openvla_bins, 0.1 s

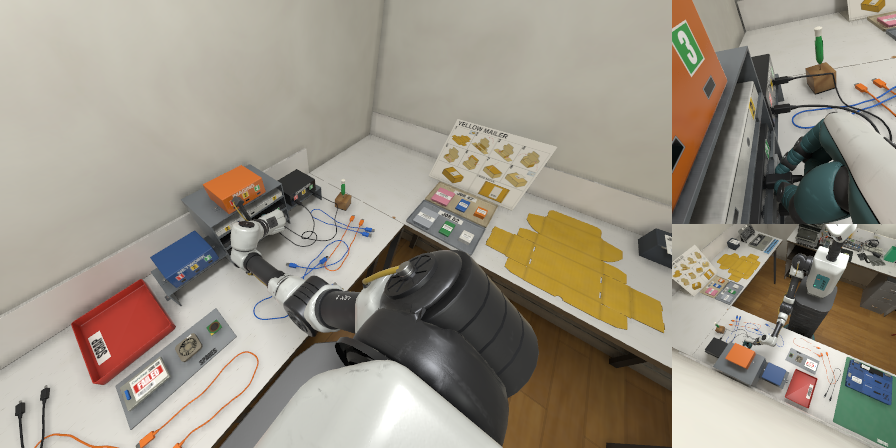R -252 -24 866, -37 -1 93, 86 -39 34, 0, tips 11 44 121, 15 63 127, 7 45 63, -10 43 56, -22 42 51. Base. Head -50 48. Camera 748, 0 -67 -75

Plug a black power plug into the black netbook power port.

130 128 128 124 122 120 0 128 127 129 127 129 129 128 128 128 128 128 128 128 128 128 128 128 128 128 128
